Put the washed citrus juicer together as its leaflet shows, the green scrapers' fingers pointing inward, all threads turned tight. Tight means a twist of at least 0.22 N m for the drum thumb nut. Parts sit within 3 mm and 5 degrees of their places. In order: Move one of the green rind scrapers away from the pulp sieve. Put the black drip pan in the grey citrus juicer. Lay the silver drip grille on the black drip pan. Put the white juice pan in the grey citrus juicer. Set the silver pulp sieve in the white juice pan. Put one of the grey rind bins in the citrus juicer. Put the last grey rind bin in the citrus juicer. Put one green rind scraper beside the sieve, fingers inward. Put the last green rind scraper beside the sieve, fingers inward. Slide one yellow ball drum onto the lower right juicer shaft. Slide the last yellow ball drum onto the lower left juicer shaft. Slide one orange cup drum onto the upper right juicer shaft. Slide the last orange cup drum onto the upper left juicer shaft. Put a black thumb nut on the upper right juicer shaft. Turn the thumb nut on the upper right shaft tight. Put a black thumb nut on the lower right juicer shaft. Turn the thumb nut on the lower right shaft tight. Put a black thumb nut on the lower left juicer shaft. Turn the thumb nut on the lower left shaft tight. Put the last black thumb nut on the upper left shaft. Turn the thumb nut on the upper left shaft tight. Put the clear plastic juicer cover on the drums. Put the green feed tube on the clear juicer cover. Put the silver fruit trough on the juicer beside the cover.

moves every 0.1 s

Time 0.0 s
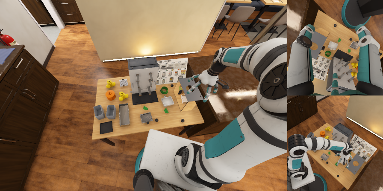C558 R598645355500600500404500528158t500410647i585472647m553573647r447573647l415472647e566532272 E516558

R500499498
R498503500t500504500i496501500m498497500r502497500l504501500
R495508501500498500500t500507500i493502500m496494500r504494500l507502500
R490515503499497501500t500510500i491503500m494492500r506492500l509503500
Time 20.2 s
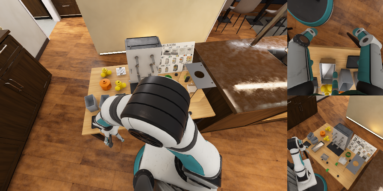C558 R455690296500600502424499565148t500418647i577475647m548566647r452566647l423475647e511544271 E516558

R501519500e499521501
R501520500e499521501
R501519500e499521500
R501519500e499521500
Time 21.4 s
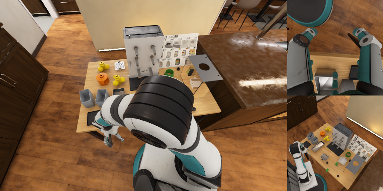C558 R455688296500600502424499565148t500418647i577475647m548566647r452566647l423475647e512544270 E516558

hold
R492500504
R480500509
R468500514
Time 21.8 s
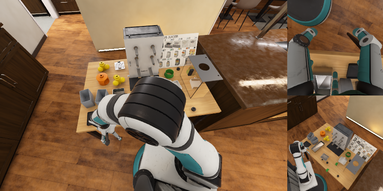C558 R451689298500600502424499565148t500418647i577475647m548566647r452566647l423475647e510546271 E516558

R458500519
R451499522
R449499523
R453499521
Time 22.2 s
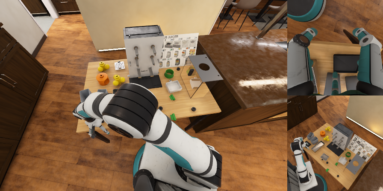C558 R427689309500600501424499565148t500418647i577475647m548566647r452566647l423475647e499557276 E516558

R459499518500501501500
R470499514
R480499509
R490499504
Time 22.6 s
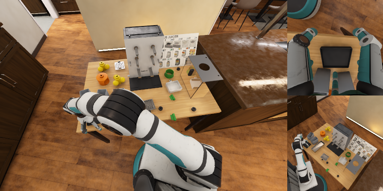C558 R415688314500600501425499566148t500418647i577475647m548566647r452566647l423475647e492567279 E516558

R498499501
hold
hold
hold
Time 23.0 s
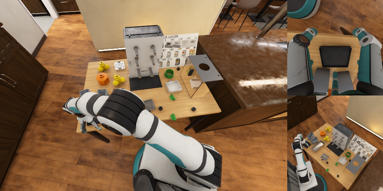C558 R415688314500600501425499566148t500418647i577475647m548566647r452566647l423475647e492567280 E516558

R501504500
R500509501
R500515501
R501518501501500501500
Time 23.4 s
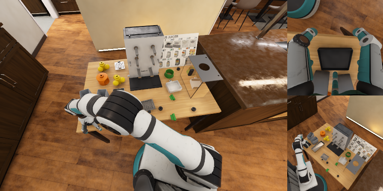C558 R414694315500600501425499566148t500418647i577475647m548566647r452566647l423475647e490570280 E516558

R501518501
R501516500
R500511500
R501507500
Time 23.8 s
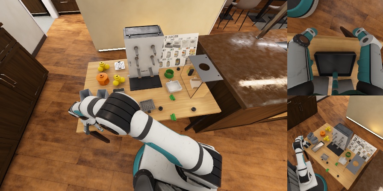C558 R414700315499600502425498566148t500418647i577475647m548566647r452566647l423475647e488573281 E516558

hold
R501500499
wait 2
R501499500t500502500m500499500r500499500l501500500
Rt500505500i496501500m498497500r503496500l504501500
